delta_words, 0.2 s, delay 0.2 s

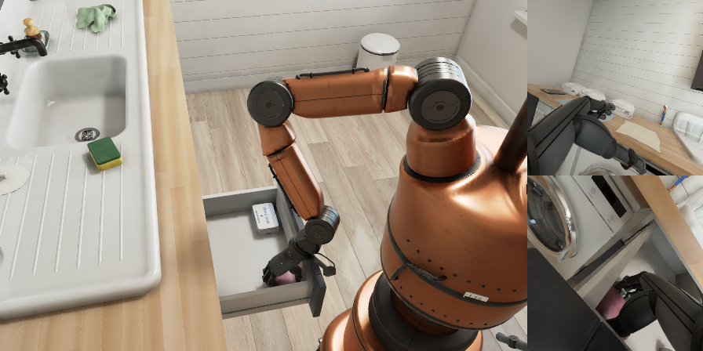R 77 985 593, 13 99 4, -96 14 -23, 49, tips 13 7 105, 18 68 105, 4 69 105, -11 69 102. L 367 641 260, -90 25 36, 42 29 86, 81, tips 13 10 103, 18 -89 104, 3 -89 105, -11 -90 102. Camera 1769, 2 71 70, 100 -2 0

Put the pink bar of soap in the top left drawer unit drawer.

R down 2 close 15t499513499i500493500m500496500r500498500 L right 0
